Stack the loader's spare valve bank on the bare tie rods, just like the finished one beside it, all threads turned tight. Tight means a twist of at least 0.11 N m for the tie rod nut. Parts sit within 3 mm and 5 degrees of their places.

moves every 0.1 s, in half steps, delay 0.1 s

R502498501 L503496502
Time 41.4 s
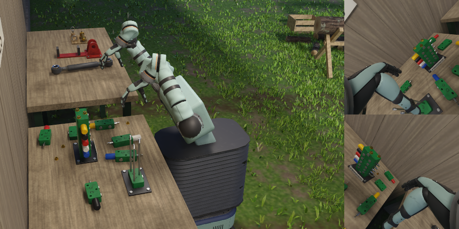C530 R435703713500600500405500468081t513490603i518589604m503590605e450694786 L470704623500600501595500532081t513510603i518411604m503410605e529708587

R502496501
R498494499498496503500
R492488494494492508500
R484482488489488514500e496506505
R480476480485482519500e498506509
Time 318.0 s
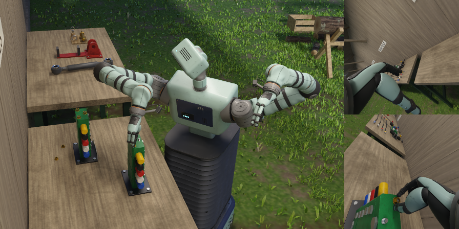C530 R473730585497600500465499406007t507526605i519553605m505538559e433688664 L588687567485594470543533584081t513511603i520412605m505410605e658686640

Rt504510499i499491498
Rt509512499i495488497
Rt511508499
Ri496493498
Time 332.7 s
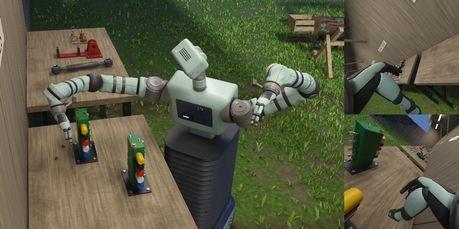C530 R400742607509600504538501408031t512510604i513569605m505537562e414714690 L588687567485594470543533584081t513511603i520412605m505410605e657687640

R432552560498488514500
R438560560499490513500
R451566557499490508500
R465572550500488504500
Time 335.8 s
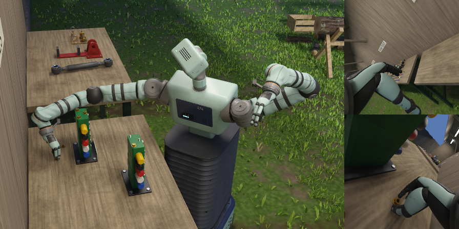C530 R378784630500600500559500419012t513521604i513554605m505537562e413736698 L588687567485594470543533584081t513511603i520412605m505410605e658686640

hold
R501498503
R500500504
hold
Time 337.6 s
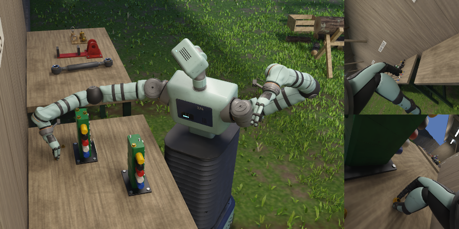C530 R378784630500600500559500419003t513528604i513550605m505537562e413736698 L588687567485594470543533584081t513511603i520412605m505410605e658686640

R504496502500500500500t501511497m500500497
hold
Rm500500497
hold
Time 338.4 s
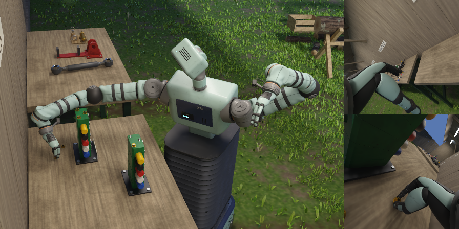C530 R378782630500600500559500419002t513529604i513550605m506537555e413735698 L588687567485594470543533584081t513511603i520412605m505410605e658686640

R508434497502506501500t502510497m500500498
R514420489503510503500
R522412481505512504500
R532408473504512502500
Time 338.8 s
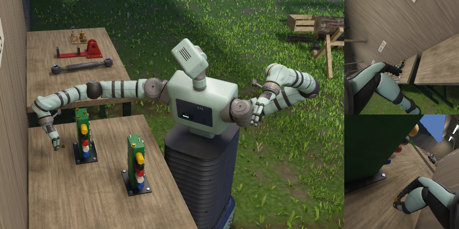C530 R380767628499600502555502416002t513529604i513550605m506537553e413729699 L588687567485594470543533584081t513511603i520412605m505410605e658686640

R541410466504512502500
R552416462504510502500
R561422461504508500500
R571430459503508499500
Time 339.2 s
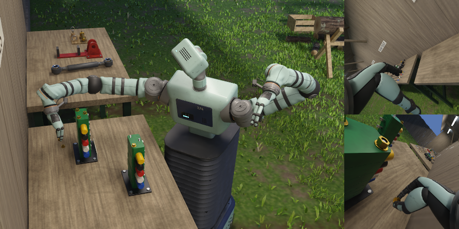C530 R389749620498600505548506412002t513529604i513550605m506537553e413721698 L588687567485594470543533584081t513511603i520412605m505410605e658686640

R575436459500508500500
R580442463500508500500
R583446465500510500500
R589452467501510498500
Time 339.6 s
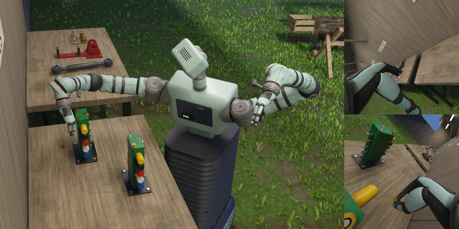C530 R406736611497600507542507409002t513529604i513550605m506537553e414716694 L588687567485594470543533584081t513511603i520412605m505410605e658686640

R593460473501510498500e505480478
R597466478499512497500e505478483
R598468480500512496500
R599472485500512496500
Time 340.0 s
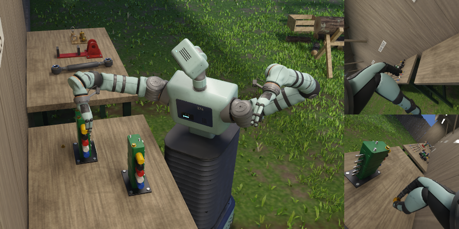C530 R426728605499600508534508406002t513529604i513550605m506537553e415711691 L588687567485594470543533584081t513511603i520412605m505410605e657686640

R600476487497514497500
R598480491496514498500
R593482493496514498500
R585488496495514498500
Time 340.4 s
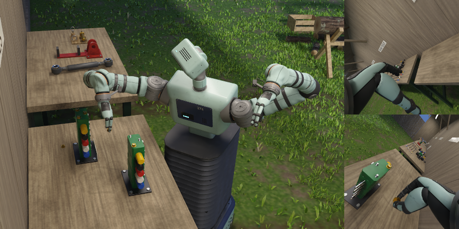C530 R448723602501600506524506403002t513529604i513550605m506537553e417707685 L588687567485594470543533584081t513511603i520412605m505410605e657686640

R574492500494514499500t500510497m500501499
R561500501496512500500
R548504501496512500500
R536504503496510500500
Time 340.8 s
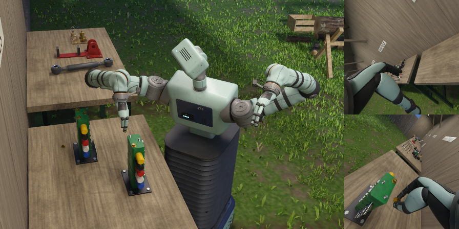C530 R463723601501600502514502401002t513529604i513550605m506538552e419704680 L588687567485594470543533584081t513511603i520412605m505410605e657686640

R525504502496508500500
R513502501
hold
R500498504500500500500
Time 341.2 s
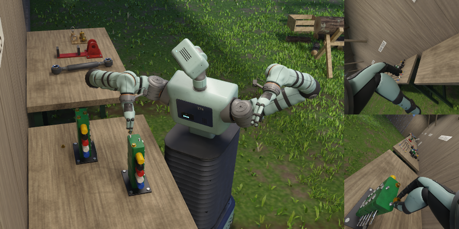C530 R468724601500600500509500400002t513529604i513550605m506538552e420703678 L588687567485594470543533584081t513511603i520412605m505410605e657686640

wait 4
R499498502
hold
R499498502
hold
hold
hold
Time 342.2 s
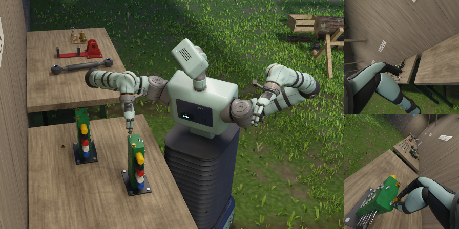C530 R468724601500600500509500400002t513529604i513550605m506538552e419703678 L588687567485594470543533584081t513511603i520412605m505410605e657686640

R500502504
R500506504499502502500
R500508504
R501508503499500502500
R499508502
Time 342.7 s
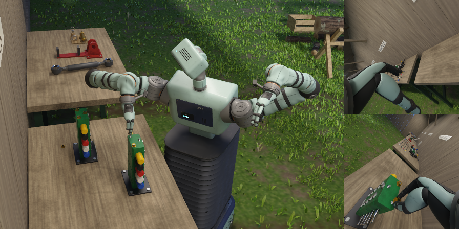C530 R468726601499600500508500400002t513529604i513550605m506538552e419704679 L588687567485594470543533584081t513511603i520412605m505410605e657686640

R499508502
R500506504
R500502504
hold
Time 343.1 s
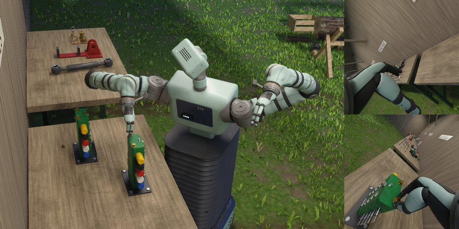C530 R468728601499600500508500400002t513530604i513550606m506538552e419705679 L588687567485594470543533584081t513511603i520412605m505410605e657686640

hold
Rt501509497i501492497m500500501
Rt500498500i500502500
Rt500495500i501505500m500500502
R499498502t496496500i503503500m500500502
Rt492499500i507500500m500500502
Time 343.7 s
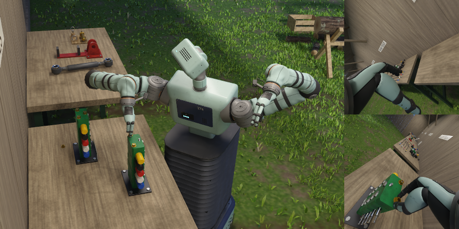C530 R468728601499600500508500400006t512527604i514554606m506538554e419705679 L588687567485594470543533584081t513511603i520412605m505410605e658686640

Rt490503500i509497500m500500502
Rt491505500i508495500
Rt498507500i503494500m500500502
Rt505510499i497490498
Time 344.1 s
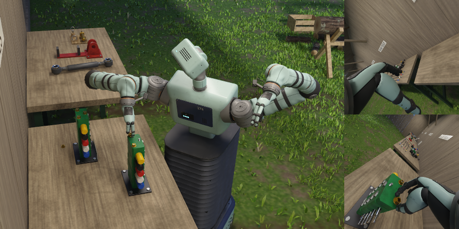C530 R467729601499600500508500400003t502529604i523551606m506538556e419705679 L588687567485594470543533584081t513511603i520412605m505410605e657686640

Rt510512498i495488496
Rt511507499i496491497
hold
Rt510507498i496492497
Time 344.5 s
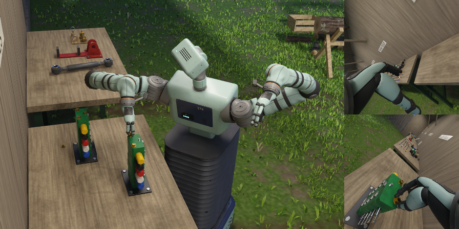C530 R467728601499600500508500400000t505533604i521547605m506538557e419705679 L588687567485594470543533584081t513511603i520412605m505410605e657686640

hold
Rt509509497i496491496
Rt509510496i497490496
Ri497490496
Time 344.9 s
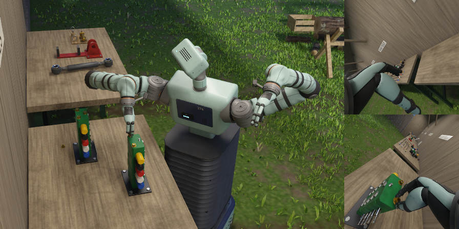C530 R468728601499600500508500400000t508531605i518548606m506538557e419705679 L588687567485594470543533584081t513511603i520412605m505410605e657686640

Rt508512496
Rm500500501
Rt503500500i498501500
Rt502497500i498504500
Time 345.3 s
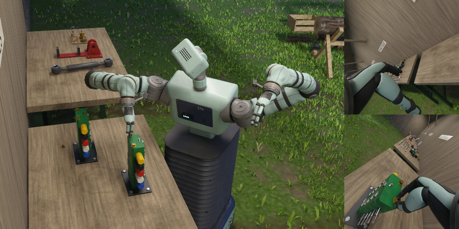C530 R468728601499600500508500400002t511530605i514550606m506538558e419705679 L588687567485594470543533584081t513511603i520412605m505410605e658686640

Rt502495499i498505499
Rt499496499i501503499
Rt494499500i505501500
Rt490502500i509498500
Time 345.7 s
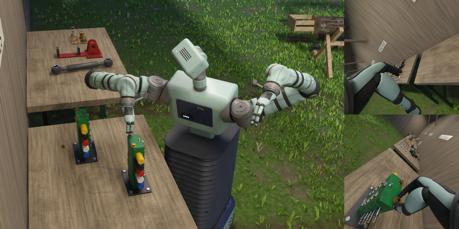C530 R468728601499600500508500400008t512525604i513554605m506538558e419705679 L588687567485594470543533584081t513511603i520412605m505410605e657686640

Rt490505500i510495500
Rt495507500i506494500
Rt502509499i500492499
Rt508511498i495489497
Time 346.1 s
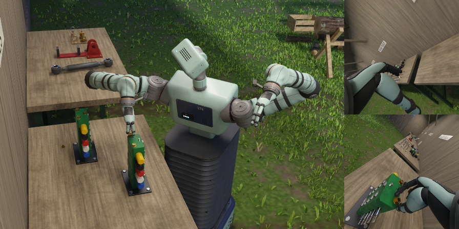C530 R468728601499600500508500400001t502530604i524550606m506538558e419705679 L588687567485594470543533584081t513511603i520412605m505410605e657686640

Rt509511497i494488496
Rt510507499i496492498
hold
Rt510508498i497492497
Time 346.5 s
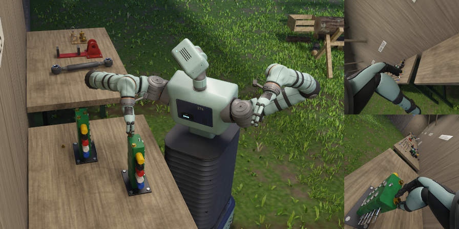C530 R468728601499600500508500400000t505532604i520547606m506538558e419705679 L588687567485594470543533584081t513511603i520412605m505410605e657686640

Ri497491496
Rt509510496
Ri497490495
Rt508512495
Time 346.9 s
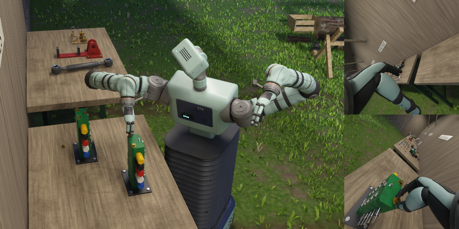C530 R468728601499600500508500400000t508531605i517549606m506538558e419705679 L588687567485594470543533584081t513511603i520412605m505410605e657686640

Ri499489496
Ri500488496
Rt502498500i499502500
R501498503t502495500i499505500
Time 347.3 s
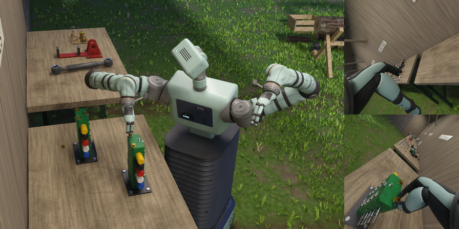C530 R467728601499600500508500400002t512530604i513550606m506538558e419705679 L588687567485594470543533584081t513511603i520412605m505410605e657686640

Rt500495500
Rt496497500i503502500
Rt492501500i508499500
Rt489504500i510496500
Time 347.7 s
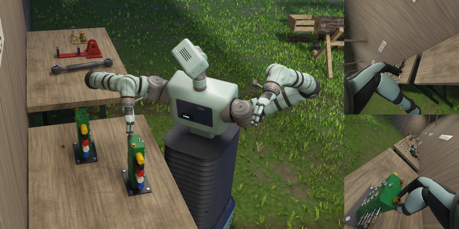C530 R468729601499600500508500400009t511525604i515554606m506538558e419705679 L588687567485594470543533584081t513511603i520412605m505410605e657686640

Rt492506500i508494500
Rt499508499i502493499
Rt506511498i497490497
Rt509512497i494488496
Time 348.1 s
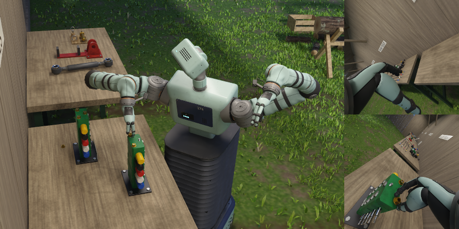C530 R468729601499600500508500400000t503532604i523548605m506538558e419705679 L588687567485594470543533584081t513511603i520412605m505410605e657686640

Rt510507499i495492498
hold
Rt510507498
Ri498492496
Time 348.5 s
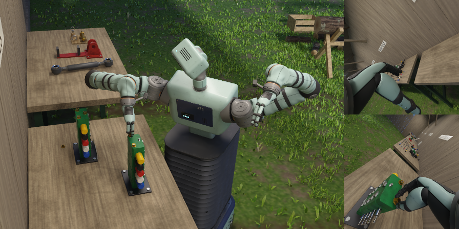C530 R468728601499600499508500400000t506532605i519548606m506538558e419705679 L588687567485594470543533584081t513511603i520412605m505410605e657686640

Rt509510496i497491496
Rt509511496
hold
Ri499489496
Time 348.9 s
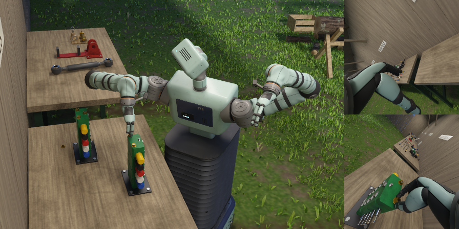C530 R468728601499600499508500400001t510530605i516549606m506538558e419705679 L588687567485594470543533584081t513511603i520412605m505410605e657686640

Rt507513495
Rt503499500i498501500
Rt502496500i499504500
Rt501496500i499505500
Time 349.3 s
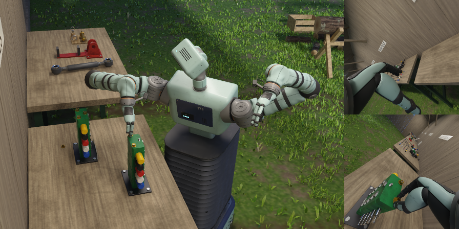C530 R468728601499600500508500400003t513529605i513551606m506538558e419705679 L588687567485594470543533584081t513511603i520412605m505410605e657686640

Rt498497499i502503499
Rt493500500i506501500
Rt489503500i509497500
Rt490505500i509495500
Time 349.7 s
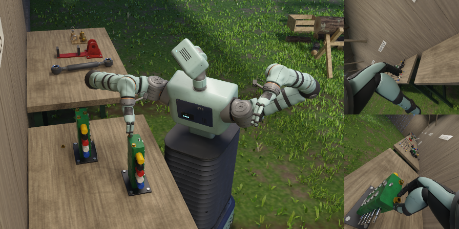C530 R468729601499600500508500400008t509526604i517554606m506538558e419705679 L588687567485594470543533584081t513511603i520412605m505410605e657686640

Rt495507499i504494499
Rt503509499i498491498
Rt509511498i495488497
Rt511508499i495491498
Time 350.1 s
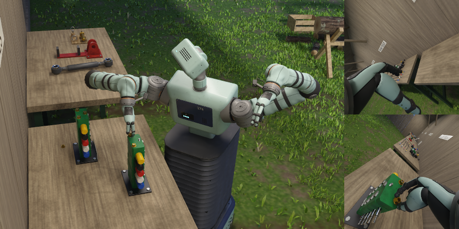C530 R468729601499600500508500400000t503533604i522547605m506538558e419705679 L588687567485594470543533584081t513511603i520412605m505410605e657686640

hold
Rt510507498
hold
Rt509509497i497491496
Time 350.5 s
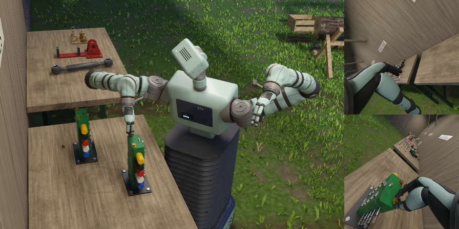C530 R468728601499600499508500400000t507531605i519548606m506538558e419705679 L588687567485594470543533584081t513511603i520412605m505410605e657686640

Rt509510496i497490495
hold
Rt508512496i499489496
Rt507513495
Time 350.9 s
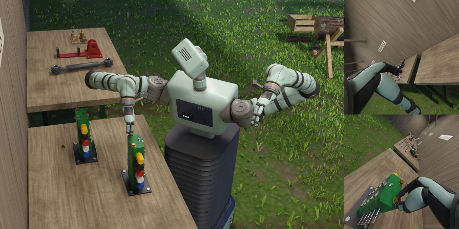C530 R468729601499600500508500400002t510530604i515550606m506538558e419705679 L588687567485594470543533584081t513511603i520412605m505410605e657686640

Rt503500499i498501500
Rt502497500i498503500
Rt502495500i498504500
Rt500496500i500503500
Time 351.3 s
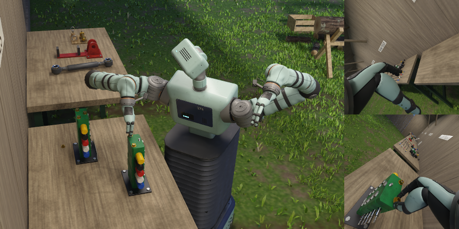C530 R468729601499600500508500400005t513528604i513552606m506538558e419705679 L588687567485594470543533584081t513511603i520412605m505410605e657686640

R499498502t495498500i504501500
Rt490502500i508498500
Rt489505500i510496500
Rt493506499i507495499
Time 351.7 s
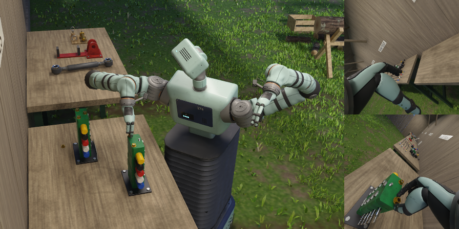C530 R467729601499600500508500400007t507526604i519553606m506538558e419705679 L588687567485594470543533584081t513511603i520412605m505410605e657686640

Rt500508499i501493498
Rt507511498i496489497
Rt510512498i495488497
Rt510507499i496492498
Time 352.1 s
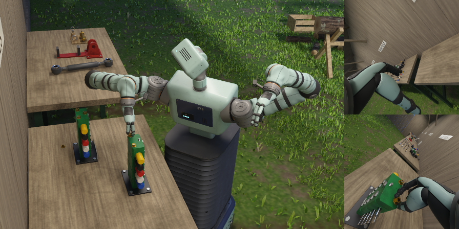C530 R467729601499600500508500400000t504533604i521546605m506538558e419705679 L588687567485594470543533584081t513511603i520412605m505410605e657686640

hold
Rt510507498i496492497
hold
Rt510510497i497491496
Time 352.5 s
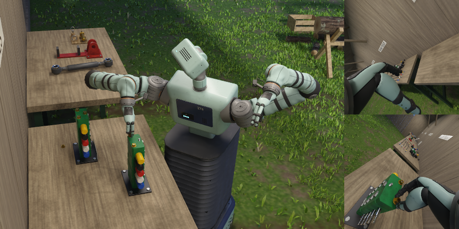C530 R468728601499600500508500400000t506531604i519548606m506538558e419705679 L588687567485594470543533584081t513511603i520412605m505410605e657686640

Rt509511496i497490496
hold
Rt508512495
hold
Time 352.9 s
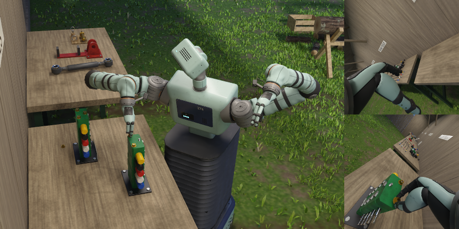C530 R468728601499600500508500400002t511530605i515550606m506538558e419705679 L588687567485594470543533584081t513511603i520412605m505410605e657686640

Rt503499500i499502500
Rt502496500i499505500
Rt501496500
Rt497497499i502503499
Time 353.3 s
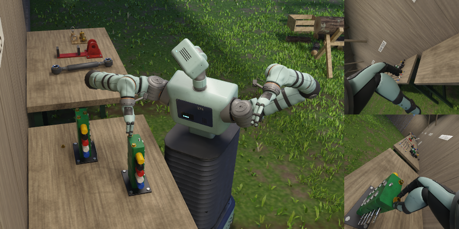C530 R468729601499600500508500400006t513527605i513553606m506538558e419705679 L588687567485594470543533584081t513511603i520412605m505410605e657686640

Rt492500500i507500500
Rt489503500i510497500
Rt490505500i508495500
Rt497507499i503493499
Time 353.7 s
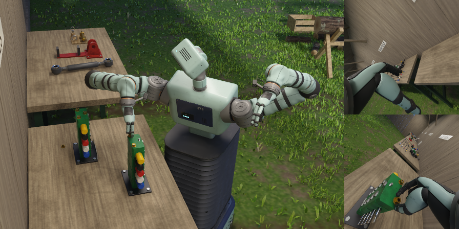C530 R467729601499600500508500400006t505527604i521553606m506538558e419705679 L588687567485594470543533584081t513511603i520412605m505410605e657686640

Rt504510499i497490498
Rt510512498i495488497
Rt511508499i496492497
Ri496493497
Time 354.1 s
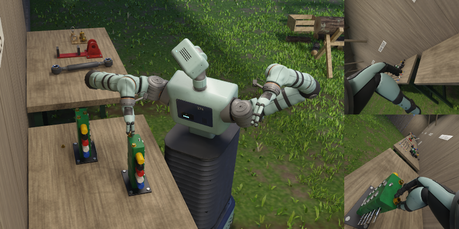C530 R468729601499600500508500400000t504533604i521546605m506538558e419705679 L588687567485594470543533584081t513511603i520412605m505410605e657686640

Rt510507498
hold
Rt509509496i497491496
Rt509510496i497490496
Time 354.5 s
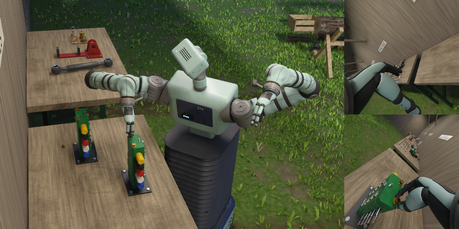C530 R467729601499600500508500400000t507531605i519548606m506538558e419705679 L588687567485594470543533584081t513511603i520412605m505410605e657686640

Rt509511496
Ri498489496
hold
Rt503500500i498501500
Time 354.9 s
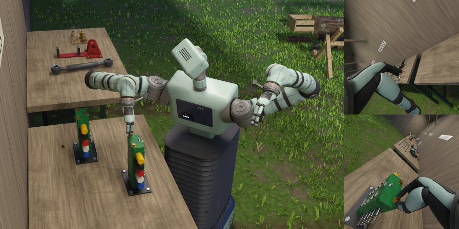C530 R467729601499600500508500400002t511530605i514550606m506538558e419705679 L588687567485594470543533584081t513511603i520412605m505410605e657686640

Rt502497500i499504500
Rt501496499i499505500
Rt499497499i501503499
Rt494499500i506501500
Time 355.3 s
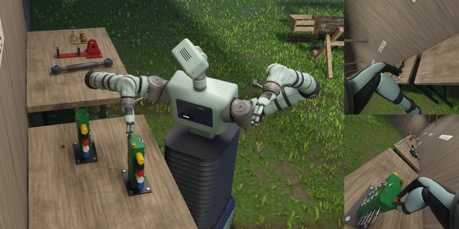C530 R468729601499600500508500400007t513527604i513554606m506538558e419705679 L588687567485594470543533584081t513511603i520412605m505410605e657686640

Rt490502500i509498500
Rt489505500i509495500
R501498503t494506500i505494500
Rt502509499i500492498
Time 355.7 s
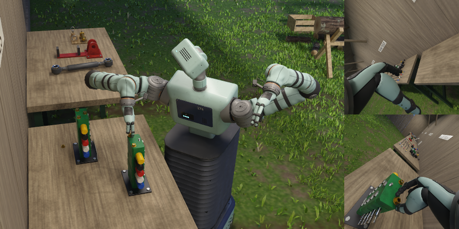C530 R468729601499600500508500400004t503528604i522551606m506538558e419705679 L588687567485594470543533584081t513511603i520412605m505410605e657686640

Rt508511498i496489497
Rt510511498i495488497
Rt510507499i496493498
hold
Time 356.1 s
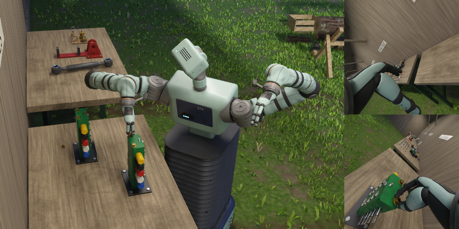C530 R468729601499600500508500400000t505533604i521546606m506538558e419705679 L588687567485594470543533584081t513511603i520412605m505410605e657686640

Rt510508498
Rt510509497i497491496
Rt509510496i496491496
Rt509511496i496490496
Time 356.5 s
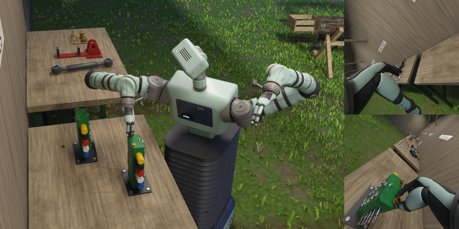C530 R468729601499600500508500400000t508531605i519548606m506538558e419705679 L588687567485594470543533584081t513511603i520412605m505410605e657686640

hold
Rt507513495
Rt506513495
Rt502498499i499502500
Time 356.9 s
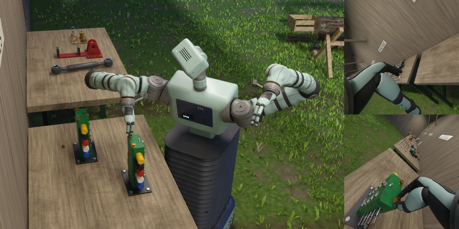C530 R468729601499600500508500400002t512530605i514550606m506538558e419705679 L588687567485594470543533584081t513511603i520412605m505410605e657686640

Rt502495500i499505500
Rt500496500
Rt496498500i503503500
Rt491501500i508499500
